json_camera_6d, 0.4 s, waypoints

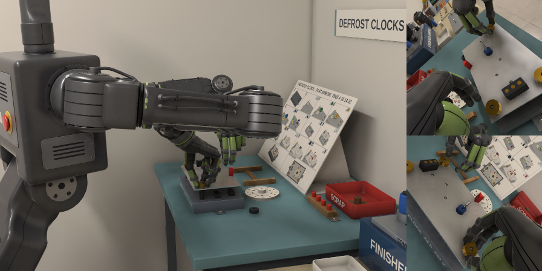R -4 120 1328, 3 97 25, 83 -17 54, 12, tips 10 30 123, 27 57 125, 4 58 125, -10 43 56, -22 42 51. L 69 67 1520, 4 97 24, -20 -23 95, 34, tips 15 -22 125, 24 -72 125, 6 -71 125, -10 -40 66, -22 -39 59. Base. Camera 514, -3 -97 -24
{"right": {"position": [-0.004, 0.120, 1.328], "rotation": [-0.560, -0.189, 0.807, 0.828, -0.168, 0.535], "gripper": 0.012, "thumb": [0.010, 0.030, 0.123], "index": [0.027, 0.057, 0.125], "middle": [0.004, 0.058, 0.125], "ring": [-0.010, 0.043, 0.056], "little": [-0.022, 0.042, 0.051]}, "left": {"position": [0.069, 0.067, 1.520], "rotation": [-0.978, 0.085, -0.188, -0.203, -0.231, 0.951], "gripper": 0.034, "thumb": [0.015, -0.022, 0.125], "index": [0.024, -0.072, 0.125], "middle": [0.006, -0.071, 0.125], "ring": [-0.010, -0.040, 0.066], "little": [-0.022, -0.039, 0.059]}, "base": [0.000, 0.000, 0.000]}

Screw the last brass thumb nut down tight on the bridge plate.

{"right": {"position": [-0.003, 0.121, 1.330], "rotation": [-0.485, -0.202, 0.851, 0.874, -0.153, 0.462], "gripper": 0.000, "thumb": [0.029, 0.062, 0.110], "index": [0.020, 0.037, 0.116], "middle": [0.005, 0.044, 0.118], "ring": [-0.010, 0.043, 0.056], "little": [-0.022, 0.042, 0.051]}, "left": {"position": [0.070, 0.067, 1.520], "rotation": [-0.978, 0.085, -0.188, -0.203, -0.231, 0.951], "gripper": 0.034, "thumb": [0.015, -0.022, 0.125], "index": [0.024, -0.071, 0.125], "middle": [0.007, -0.071, 0.125], "ring": [-0.010, -0.040, 0.065], "little": [-0.021, -0.039, 0.059]}, "base": [0.000, 0.000, 0.000]}
